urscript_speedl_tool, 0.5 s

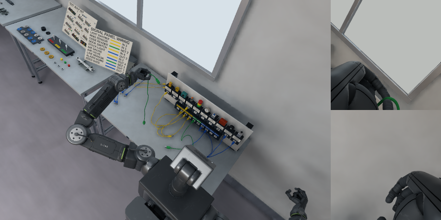R 761 1002 327, -21 26 94, 98 0 22, 14, tips 14 21 90, 15 58 92, 5 36 63, -8 34 55, -18 33 50. L 28 805 830, 97 24 8, 10 -7 -99, 0, tips 15 -31 90, 16 -43 92, 5 -38 52, -8 -36 47, -18 -35 43. Base. Camera 1390, 10 79 60, 99 -13 0

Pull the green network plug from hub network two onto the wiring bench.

speedl(in_tool([0.000, 0.000, 0.001, 0.00, 0.00, 0.00]), a=5) # right
rq_move(211) # right
set_thumb([0.000, 0.000, 0.000]) # right
set_index([0.000, 0.000, 0.000]) # right
set_middle([0.000, 0.000, 0.000]) # right
set_ring([0.000, 0.000, 0.000]) # right
set_little([0.000, 0.000, 0.000]) # right
speedl(in_tool([-0.002, -0.061, -0.026, 0.00, 0.00, 0.00]), a=5) # left
rq_move(254) # left
set_thumb([0.000, 0.000, 0.000]) # left
set_index([0.000, 0.000, 0.000]) # left
set_middle([0.000, 0.000, 0.000]) # left
set_ring([0.000, 0.000, 0.000]) # left
set_little([0.000, 0.000, 0.000]) # left
set_base([0.000, 0.000, 0.000])
